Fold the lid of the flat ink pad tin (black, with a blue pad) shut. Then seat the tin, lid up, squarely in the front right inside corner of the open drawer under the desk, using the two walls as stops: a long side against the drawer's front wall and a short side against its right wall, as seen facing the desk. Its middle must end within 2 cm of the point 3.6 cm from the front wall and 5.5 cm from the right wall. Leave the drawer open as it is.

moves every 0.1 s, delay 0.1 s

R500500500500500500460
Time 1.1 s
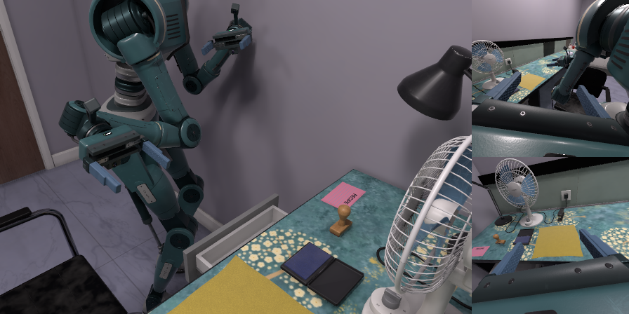C530 R458592394575529441440493420110e464609474 L492559515473506404406520528110e462611595

R504501498496497503460e491504505
R511503496490492508460e477508511
R520506493482486514500e466511512
R529508490473481520460e469509504
R535511488467477524460e477506495
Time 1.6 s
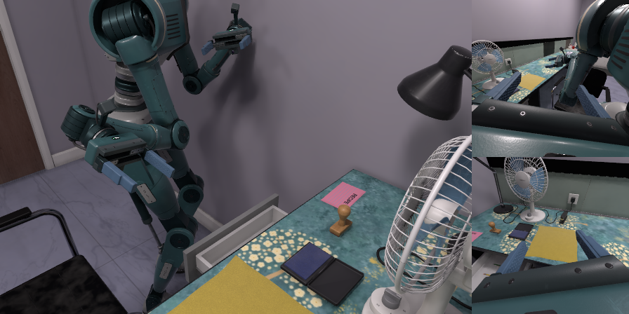C530 R466594391580531449462461416088e452612478 L492559515473506404406520528110e462611595

R538512488463474526460e479504487
R539513489461472527460e478503484
R538513490461472526460
R537514491461471525460
R537515493460470524500
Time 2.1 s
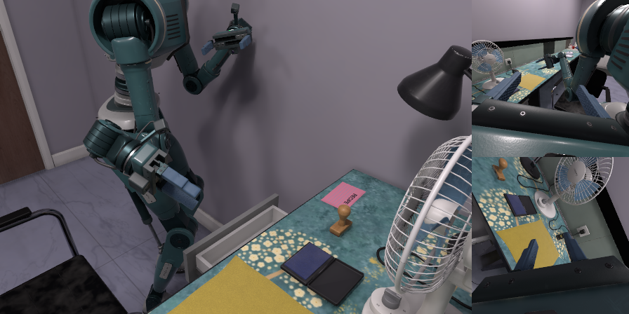C530 R487602385583544466531412463043e440614469 L492559515473506404406521528110e462611595

R535516494460470523500
R534516495460470523500
R533515496460469522500
R531516497460468522500e487491470
R529516497460468522500
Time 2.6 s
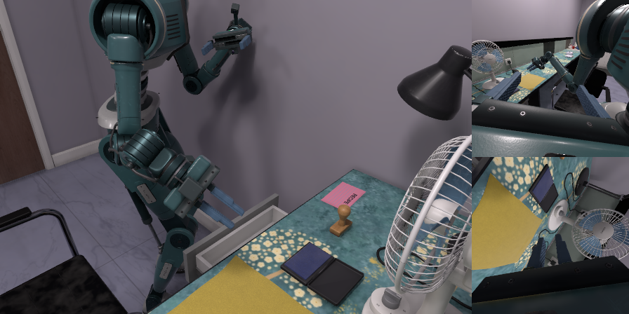C530 R506611382577559476562442553021e430611454 L492559515473506404406520528110e462611595

R528515497461467521500
R527515498462466521500
R526515498462466521500
R525514498463465520500
R524513499463464521500
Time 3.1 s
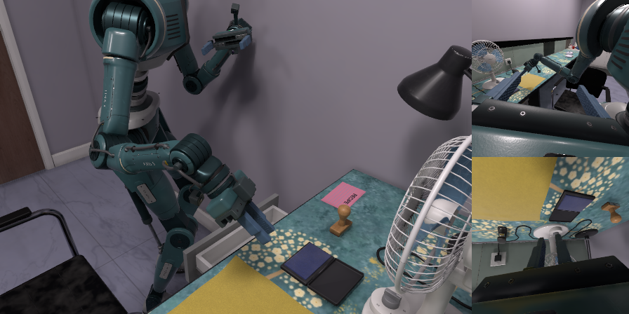C530 R520620381565572475517518597021e425601435 L492559515473506404406520528110e462611595

R522513499463464521500
R522513499464464521500
R520513499465464521500e512476473
R520512499466463521500e515476476
R519511500467464521500
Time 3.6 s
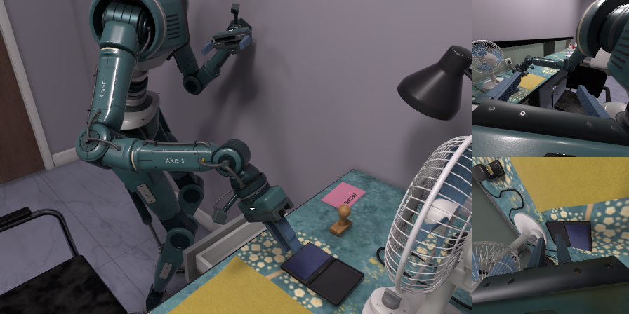C530 R532628380554577466442563551021e430588419 L492559515473506404406520528110e462611595

R518511499466463522500
R517511500466463522500
R516510500467464522500
R515510501469465523500
R513509501471467521500e518495499
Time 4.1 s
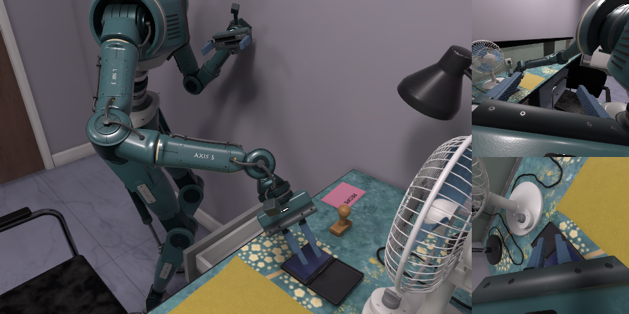C530 R541634380548574453413533463021e441577411 L492559515473506404406520528110e462611595

R511507501476472518500
R508506502483480513500
R505503501490489507500
R502501501496496503500
hold
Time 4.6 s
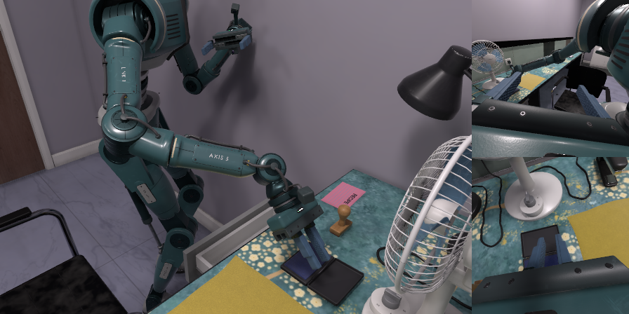C530 R545636380548571448427500432021e446577412 L492559515473506404406520528110e462610595

R500500500
hold
R501503496501500500500
R503508490502500501500
R505513483503500503500
R507517478504500504500
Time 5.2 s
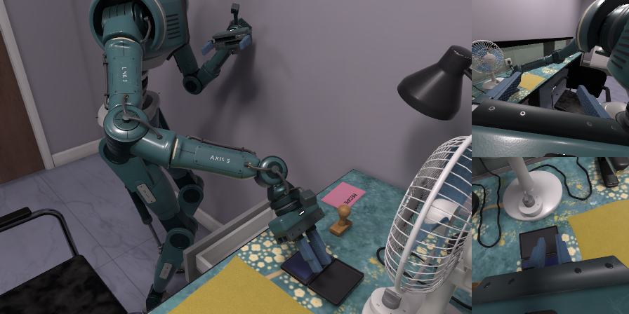C530 R546639377547572450427500432021e449577413 L492559515473506404406520528110e462610595

R508518480504500503500
R507517485
R506513490501500501500
R504509494
R502505497
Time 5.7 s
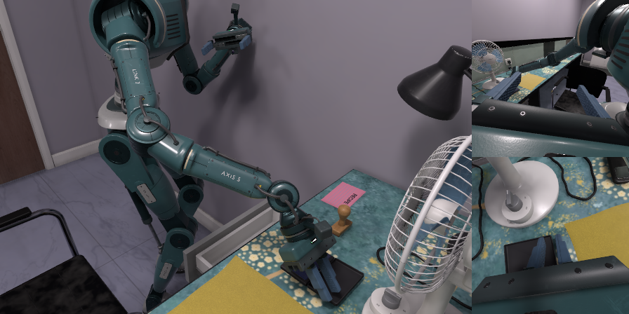C530 R550647369544577453427500431021e458580417 L492559515473506404406520528110e462610595

hold
hold
hold
R500501500
R501502500
R502503501
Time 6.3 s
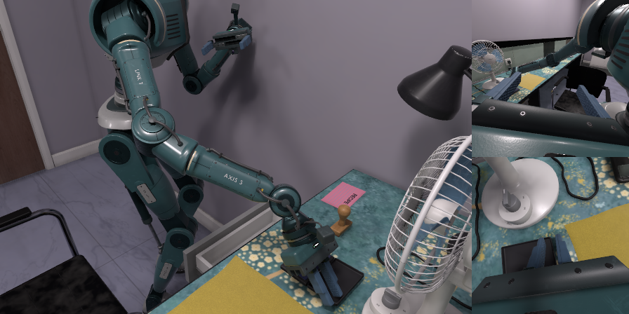C530 R550649368544577453427500431021e459580418 L492559515473506404406520528110e462610595

R501503500
R500504500
R500504500
R500503501
R500504500
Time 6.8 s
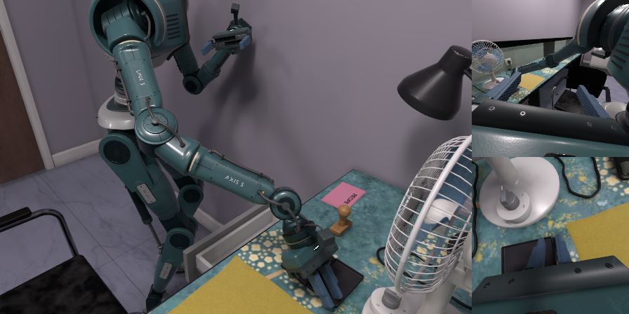C530 R550650368544576453427500431021e460581418 L492559515473506404406520528110e462610595

R500505500
R500500500
hold
hold
hold
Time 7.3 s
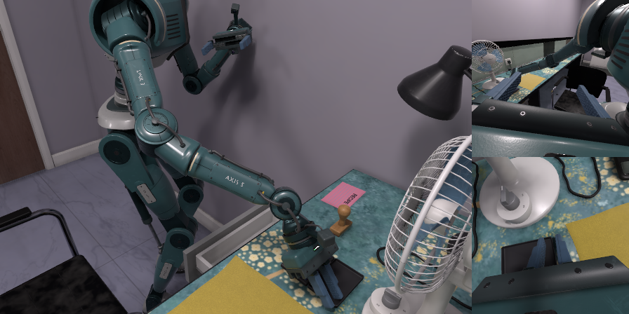C530 R550650368544577453427500431021e460581418 L492559515473506404406520528110e462611595

hold
hold
R500500500500500500479
hold
hold
hold
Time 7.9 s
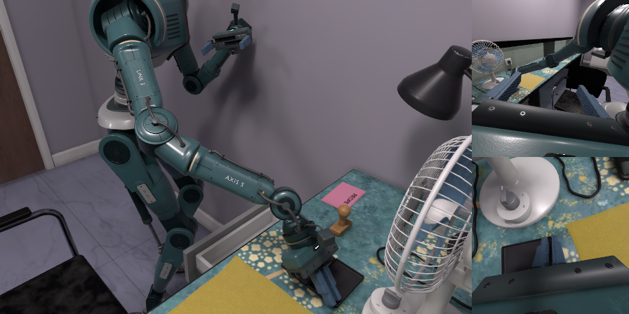C530 R550650368544577453427500431002e460581418 L492559515473506404406520528110e462610595

hold
hold
R500499500499500499500
R500497501496500496500
R499495501492500493500
R498493501489500489500
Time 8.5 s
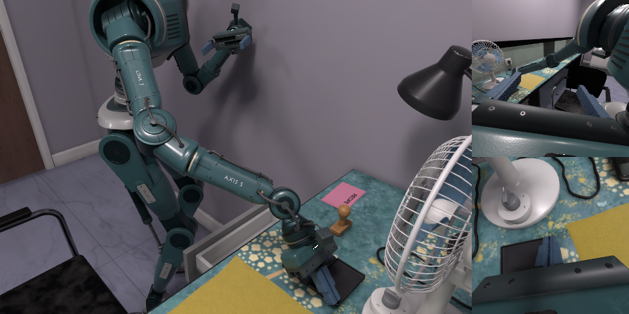C530 R550649369547573450427500432002e457582418 L492559515473506404406520528110e462610595

R498491502487499487500
R498490504486499486500
R497489504486500486500
R496490504486500486500
R495490505486500486500
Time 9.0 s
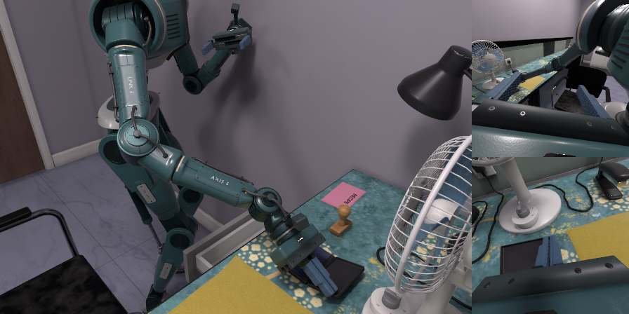C530 R549644370561545435427500431002e447591423 L492559515473506404406520528110e462610595

R495491505486500486500
R495492504487500487500
R496494504490500490500
R498496503493500494500
hold
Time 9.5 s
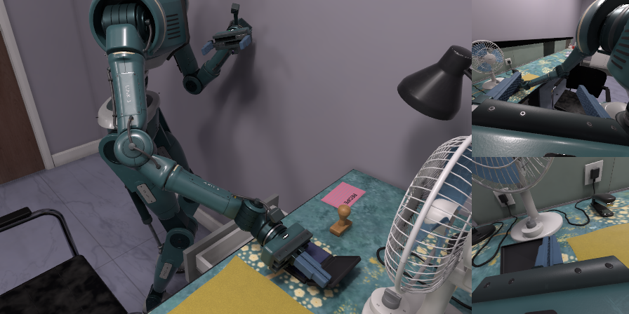C530 R546640372568516428427500431002e444598430 L492559515473506404406520528110e462610595

hold
hold
R500500500500500500513
hold
hold
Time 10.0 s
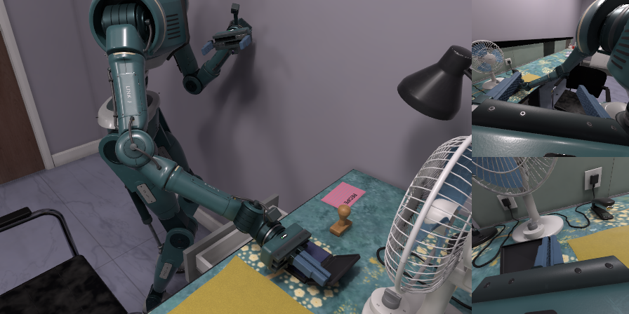C530 R546640373568514428427500431013e444598430 L492559515473506404406520528110e462610595

hold
R499500500502500502500
R499501500506500506500
R499501500510500510500e493497495
R499501500513500513500
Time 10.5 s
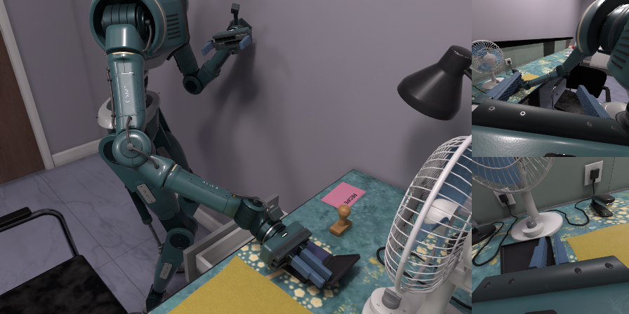C530 R546640373566526430427500431015e442597429 L492559515473506404406520528110e462610595

R500502501514500514500
R500503502516500516500
R500504501518500518500
R499504500519500519500
R499505500520500520500
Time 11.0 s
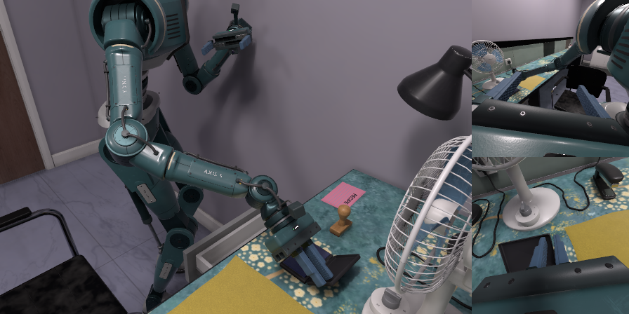C530 R546641373553563444427499431015e446583416 L492559515473506404406520528110e462610595

R499504500521500520500e527482494
R499503501521501520500e532489503
R500503502519500518500
R500502502515499514500
R500501502510500509500
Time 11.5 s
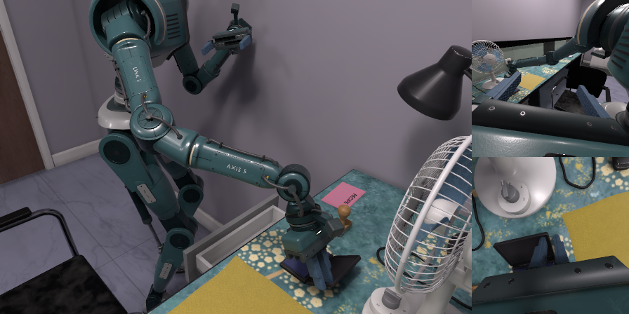C530 R546643373527592472428500431015e463576417 L492559515473506404406520528110e462610595

hold
hold
R499500500
hold
hold
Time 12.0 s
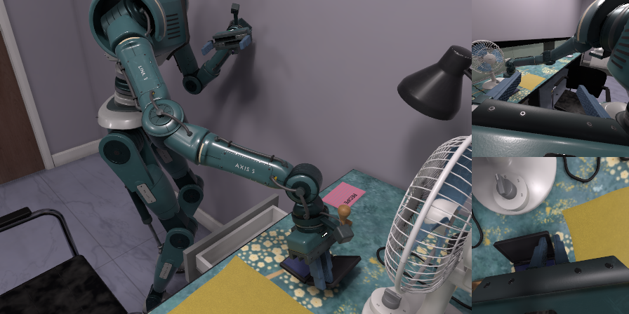C530 R546643373524594475427500431015e465576417 L492559515473506404406520528110e462610595

R501501499
R501503499
R501502499
hold
hold
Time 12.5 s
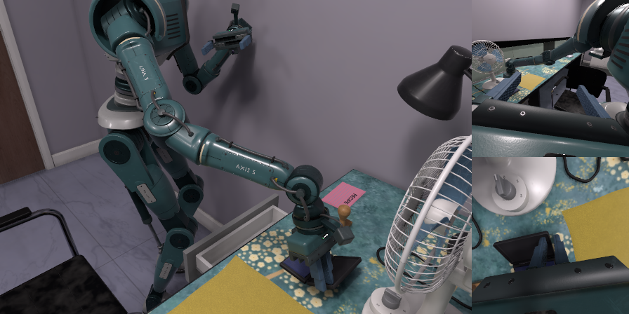C530 R546643373524594475427500432015e466576418 L492559515473506404406520528110e462610595

hold
R500500501500500500485
hold
hold
hold
R500500500498500499500
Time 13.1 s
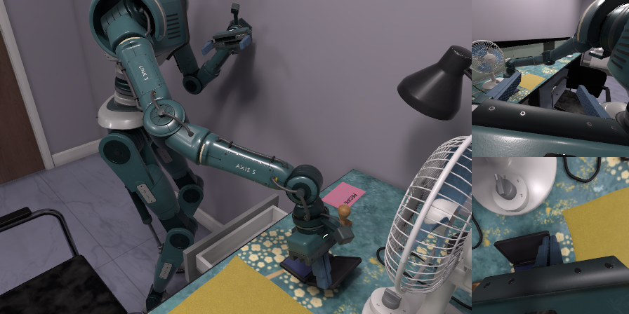C530 R546643373524594475427500431002e466576418 L492559515473506404406520528110e462610595

R499498500495500496500
R498496501491500491500
R497494502488499488500
R496494504485499486500
R496494506484500485500
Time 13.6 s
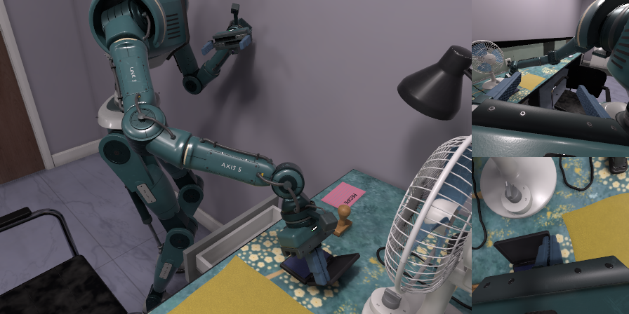C530 R545641374539582458427499431002e452577413 L492559515473506404406520528110e462610595

R495494507485500484500
R495495506485499484500
R495496506484499485500
R494496507484500484500e478525516
R494497507485500484500e480529522
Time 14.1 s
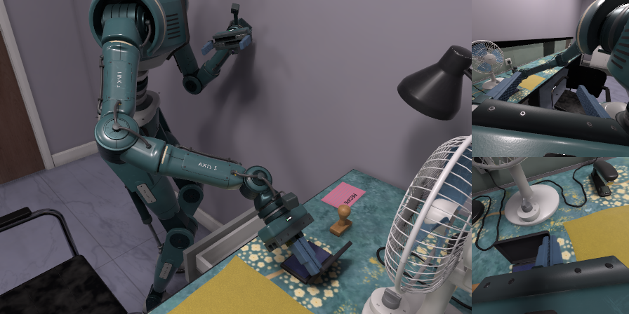C530 R541638378559551438428500431002e438585416 L492559515473506404406520528110e462610595

R493497506484500484500e484529525
R493498506484501484500
R492499506484501485500
R493500506486500487500
R495501505489500490500
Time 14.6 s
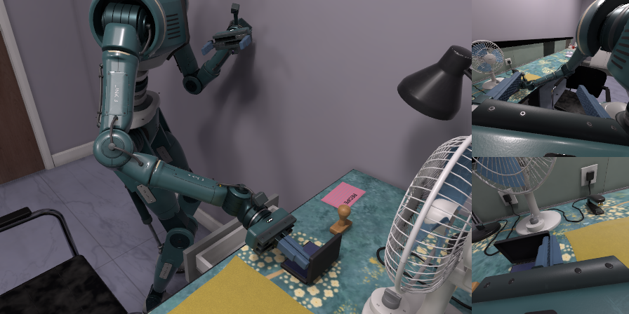C530 R538637381568514428427500431002e433598429 L492559515473506404406520528110e462610595

R498500503493500493500
hold
R500499500
hold
hold
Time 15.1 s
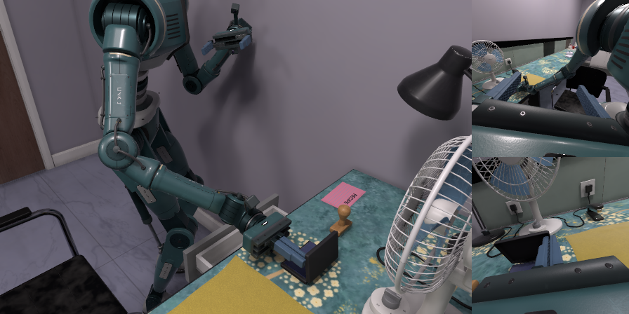C530 R537637382568506427427500431002e434599431 L492559515473506404406520528110e462610595

R500500501500500500540
R499500501500500500540
R498500502500500500540
R498499502500500500540
R495497505500500501540
